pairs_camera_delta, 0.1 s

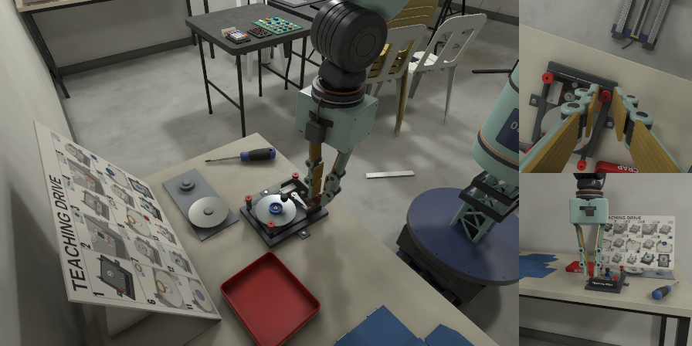R 139 41 692, 2 73 68, 69 48 -54, 23. Base. Camera 1360, -3 -73 -68

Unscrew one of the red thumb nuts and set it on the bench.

position x=+0 y=+0 z=+0 rotation rx=+0.5 ry=+15.2 rz=+14.1 | base forward=+0 left=+0 turn_left=+0.0
